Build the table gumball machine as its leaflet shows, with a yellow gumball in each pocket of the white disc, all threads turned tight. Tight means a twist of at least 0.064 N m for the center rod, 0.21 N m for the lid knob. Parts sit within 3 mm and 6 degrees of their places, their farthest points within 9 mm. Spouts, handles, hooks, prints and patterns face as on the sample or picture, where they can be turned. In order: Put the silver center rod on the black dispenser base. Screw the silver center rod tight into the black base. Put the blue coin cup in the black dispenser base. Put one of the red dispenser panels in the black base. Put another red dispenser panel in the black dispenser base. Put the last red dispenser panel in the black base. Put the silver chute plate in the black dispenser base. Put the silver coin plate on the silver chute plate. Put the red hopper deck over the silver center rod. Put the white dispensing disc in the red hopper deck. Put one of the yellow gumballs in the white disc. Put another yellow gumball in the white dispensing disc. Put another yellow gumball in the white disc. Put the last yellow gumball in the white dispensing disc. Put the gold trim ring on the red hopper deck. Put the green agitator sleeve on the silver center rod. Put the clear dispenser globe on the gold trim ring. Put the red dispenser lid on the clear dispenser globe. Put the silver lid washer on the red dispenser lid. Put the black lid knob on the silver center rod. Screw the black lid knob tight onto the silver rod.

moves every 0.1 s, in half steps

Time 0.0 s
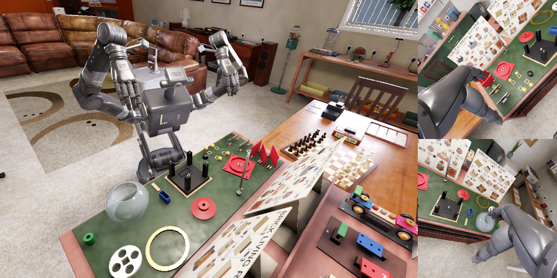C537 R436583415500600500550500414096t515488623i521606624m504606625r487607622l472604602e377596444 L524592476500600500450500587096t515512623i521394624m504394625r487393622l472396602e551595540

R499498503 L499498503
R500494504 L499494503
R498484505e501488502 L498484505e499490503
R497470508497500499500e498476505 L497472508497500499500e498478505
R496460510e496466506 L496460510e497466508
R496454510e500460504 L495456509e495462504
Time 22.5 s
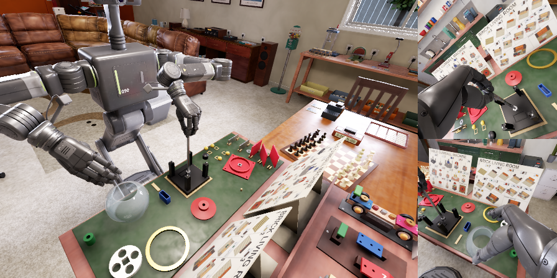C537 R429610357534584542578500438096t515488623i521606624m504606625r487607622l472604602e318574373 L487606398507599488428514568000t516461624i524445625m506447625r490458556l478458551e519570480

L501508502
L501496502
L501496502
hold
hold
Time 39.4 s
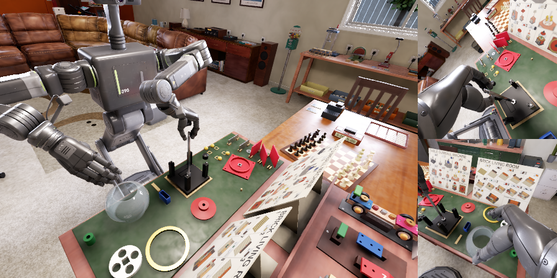C537 R429610357534584542578500438096t515488623i521606624m504606625r487607622l472604602e318574373 L488609398500600500430500429013t515467624i523439625m506439625r490460566l479461560e492550455

L502500504500378500500e423488456
L501496502499404498500e437492468
L501494502498448501500
hold
hold
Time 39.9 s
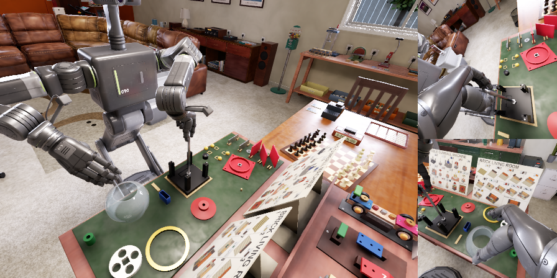C537 R428610357534584543578500438096t515488623i521606624m504606625r487607622l472604602e318575373 L488609397500600500477500403013t515467624i523439625m506439625r490460566l479461560e482548449

hold
L499498503500502500500t500498500i500502500m500502500
Lt500496500i500505500m500504500
L499498503500504500500m500505500
L499498503500506500500t500496500i500505500m500505500
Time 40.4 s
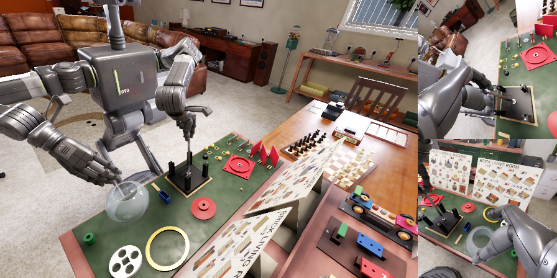C537 R429610357534584543578500438096t515488623i521606624m504606625r487607622l472604602e318574373 L488609397500600500475500403006t515464624i523442626m506444625r490460566l479461560e482548449

L500498504500508500500t500496500i500501500m500505500
L500498504500518500500t500496500m500505500e506498504
L500500504500554500500t500498499i500503499m500500499e528500514
L500502504500592500500t501494497i499506498m500501498r500500498l500500498e551504528
L500500504500616500500t501490496i499508497m500502498r500500497e570518538
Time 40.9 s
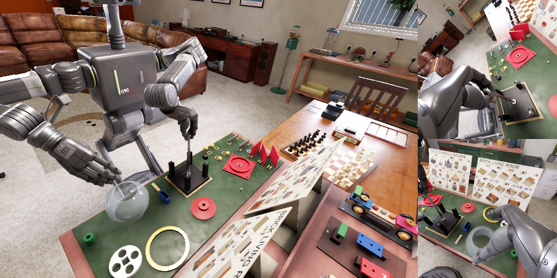C537 R428610357534584543578500438096t515488623i521606624m504606625r487607622l472604602e318574373 L488609398500600501436500423001t516462624i524443626m506448624r490460565l479461559e487548452

L499496503498622501500t501488496i498508497m500503499r500500497l501500497e573518543
L499496503497622499500t501487496i498509497m500503499r500500497e557480554
L499496503499624498500r500500497l501499497e544448564
L500496504500624500500i498510497m499503499r500500497
L500498504500622500500t500487495m499504498r500500497l500500498
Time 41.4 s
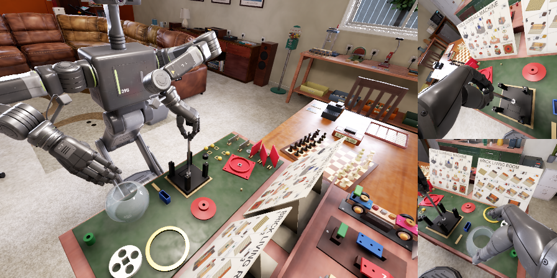C537 R428609357534584542578500438096t515488623i521606624m504606625r487607622l472604602e318574373 L487609398500600500401500516000t516460624i524444626m506448624r490460561l479460554e502543466

L502498504500622500500t500490496m500503499r500500497l500500498
L502498504500622500500t500488495l500500498
L502496504501624502500t501490496i498507497r500499498l500499498
L501498502500622500500t501492497i499506498r500499498e555534583
L501498502498612501500l500499499
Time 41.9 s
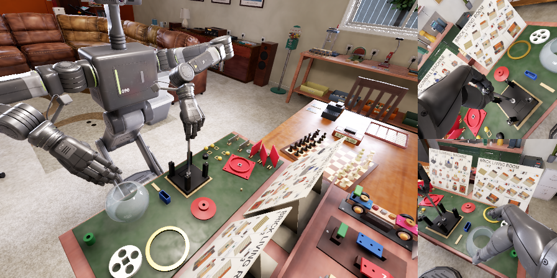C537 R429609357534584542578500438096t515488623i521606624m504606625r487607622l472604602e318574373 L488609399500600501463499593000t516460623i524445626m506450624r490459557l479460552e518549487

L500498500498600501500t500490497m500502499r499499499l500499499
L498498501498592501500t500491497m500501499
L498496501500590500500r500499499
L498498501500590500500t500489496m500501499r500498499e508544499
L498498501500592500500t500488496i498507497m500502499
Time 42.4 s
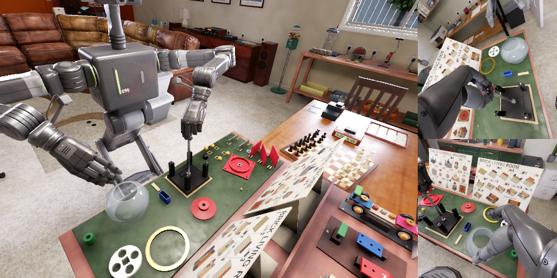C537 R429610357534584542578500438096t515488623i521606624m504606625r487607622l472604602e318574373 L488609398500600501531499595000t516460624i524445626m506450623r490458556l478459551e523559494

L496498502500596500500t500486495i498508497m500503499e494548461
L496498502501600502500
L496498502501608502500
L496498502501618502500e456528406
L494498502502624499500
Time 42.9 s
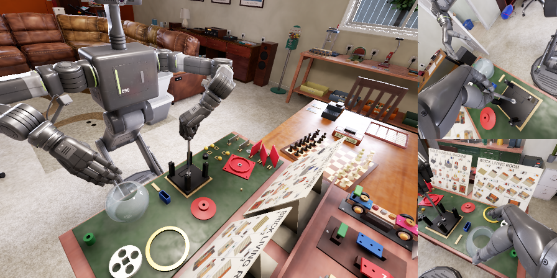C537 R429610357534584542578500438096t515488623i521606624m504606625r487607622l472604602e318574373 L489609398500600499592500539000t517460624i525445626m506450624r490457556l478459551e519569480

L494498502502626499500
L494498502502626499500
L493498503502620499500e402478396
L493496505502580499500e430476432
L496496506504538498500e462484471
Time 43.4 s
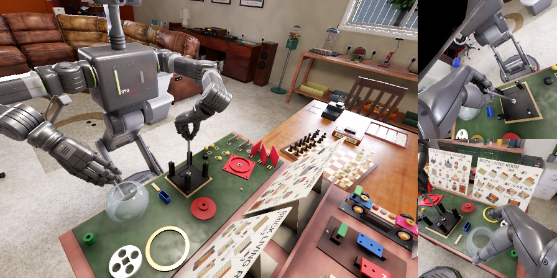C537 R429610357534584543578500438096t515488623i521606624m504606625r487607622l472604602e318574373 L489609397499600499585500447000t517460624i525446626m506451624r490457556l478459551e501567457

hold
hold
hold
L500498504500500500500
hold
hold
